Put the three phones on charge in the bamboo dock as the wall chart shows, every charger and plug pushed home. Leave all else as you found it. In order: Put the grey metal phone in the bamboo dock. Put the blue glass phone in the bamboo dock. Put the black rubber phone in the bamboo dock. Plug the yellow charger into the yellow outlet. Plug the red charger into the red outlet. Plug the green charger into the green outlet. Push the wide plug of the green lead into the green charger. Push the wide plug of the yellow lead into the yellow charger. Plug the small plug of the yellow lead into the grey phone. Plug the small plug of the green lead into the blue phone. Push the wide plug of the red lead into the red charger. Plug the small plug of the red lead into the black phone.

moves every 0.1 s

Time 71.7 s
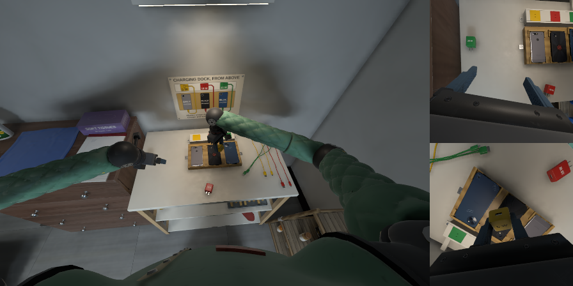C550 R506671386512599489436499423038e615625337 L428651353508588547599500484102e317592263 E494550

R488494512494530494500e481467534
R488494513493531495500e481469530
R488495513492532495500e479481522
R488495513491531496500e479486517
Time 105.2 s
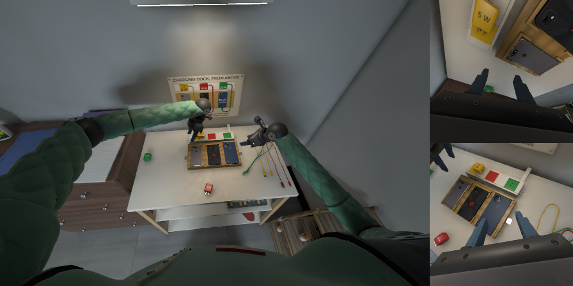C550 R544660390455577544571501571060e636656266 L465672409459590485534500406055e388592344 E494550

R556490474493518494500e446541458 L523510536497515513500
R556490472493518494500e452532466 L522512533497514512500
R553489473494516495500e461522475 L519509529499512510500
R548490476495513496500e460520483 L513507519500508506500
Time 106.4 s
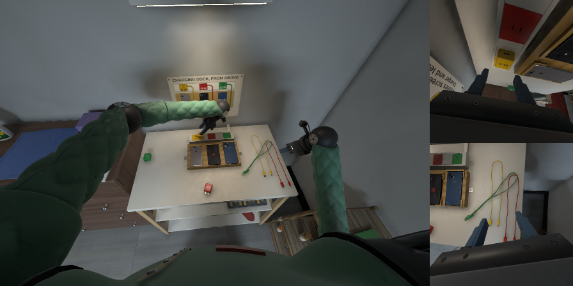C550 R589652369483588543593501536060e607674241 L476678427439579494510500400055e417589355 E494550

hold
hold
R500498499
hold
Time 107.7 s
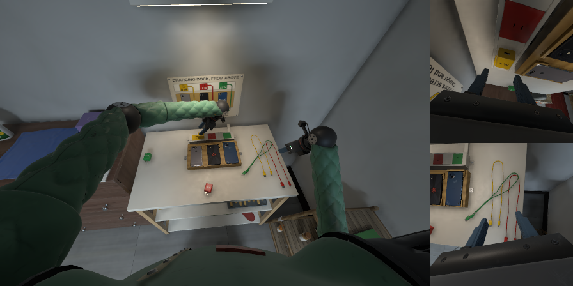C550 R588652370483588543593501536060e607674241 L476678427439579494510500400055e417589355 E494550

L500507499500501501497
L501515499500502500500
L501517498500502500500
L499514499
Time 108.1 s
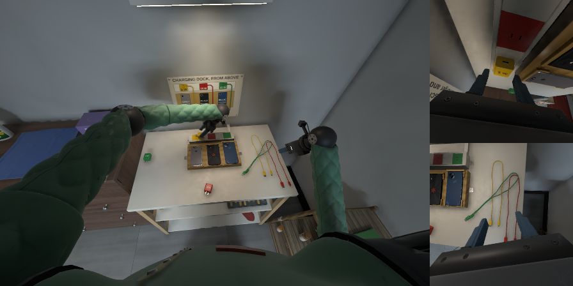C550 R588652370483588543593501536060e607674241 L476683427438578495508500400052e419591354 E494550

L499512498
L499510499
L499506499
L499504499
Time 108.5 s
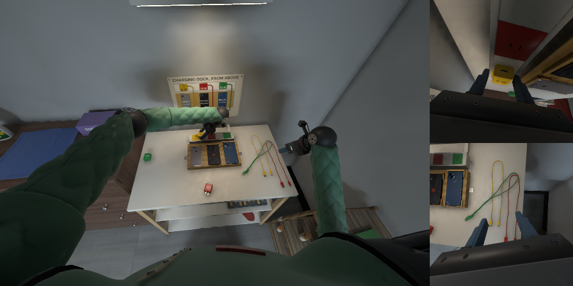C550 R588652370483588543593501536060e607674241 L476688427438578495508500400052e421594354 E494550

hold
hold
L500498498500500500460
L500498498500500500460
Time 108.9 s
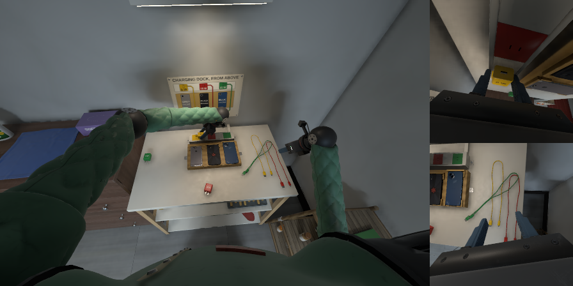C550 R588652370483588543593501536060e607674241 L476689427438578495508500400037e421594354 E494550

L499498499500500500460
L499498499501500500490
L499498499501500500490
L499499499500500500490
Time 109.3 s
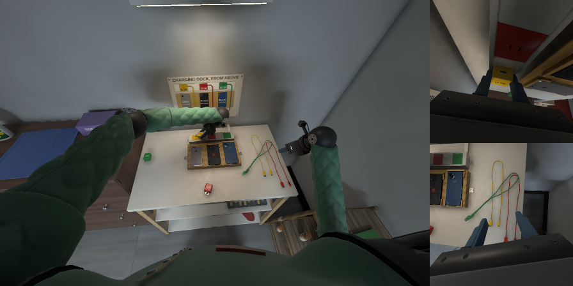C550 R588652370483588543593501536060e607674241 L476689427438578495508500400037e421594354 E494550

hold
hold
hold
hold
L499489498500500499500
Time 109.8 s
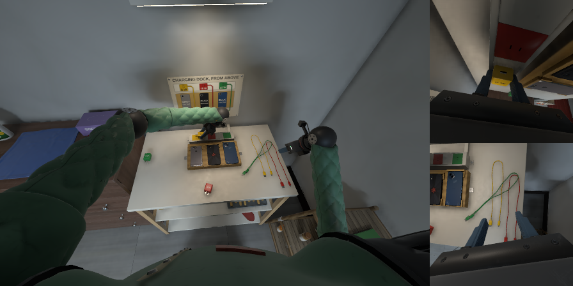C550 R588652370483588543593501536060e607674241 L476689427438578495508500400037e422594354 E494550

L499481498500500497500
L497480499501500489500
L495484498502500479500
L494487498502499472500
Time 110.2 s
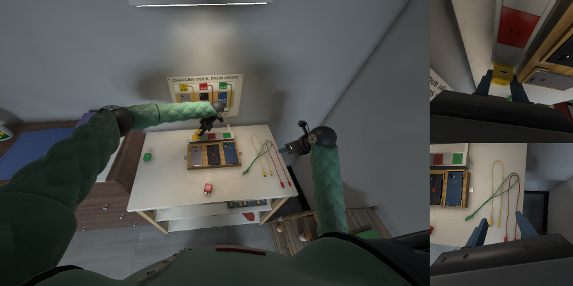C550 R588652370483588543593501536060e607674241 L475681426456590497507500400037e409590353 E494550

L494489498502499469500
L495491499503500468500
L495491499503500468500
L495492499502499467500
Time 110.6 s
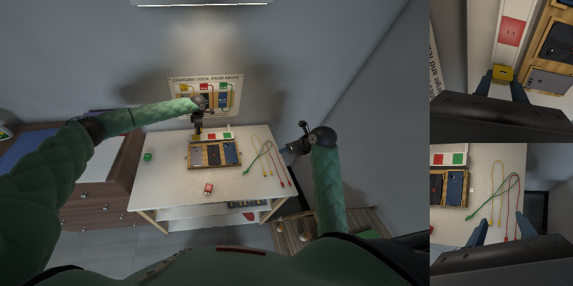C550 R589652370483588543593501536060e608674242 L474678426494600500508500400037e386594343 E494550

L495491499502499467500
L493491498503499466500
L491491498504500467500
L490494498503499469500
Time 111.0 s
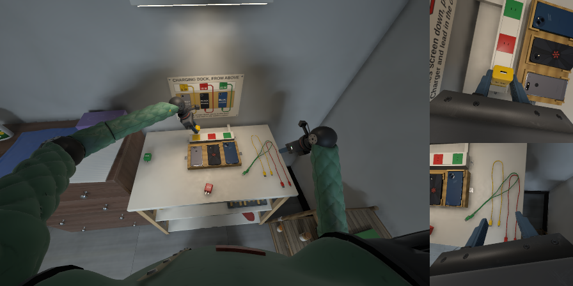C550 R589652370483588543593501536060e608674242 L471674426545589504508500400037e368604328 E494550

L492498498502499474500
L496509499502499482500
L500517500502500491500
L503517499
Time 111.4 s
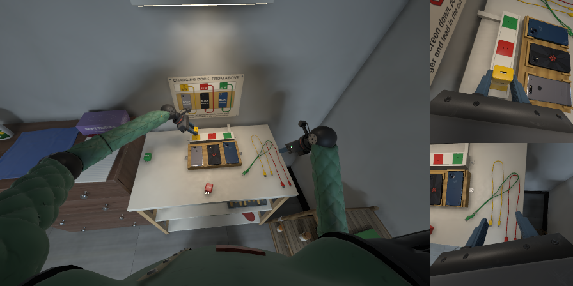C550 R589652370483588543593501536060e608674242 L470679426564577506509500400037e365615320 E494550

L502510499
L501504499
hold
hold
hold
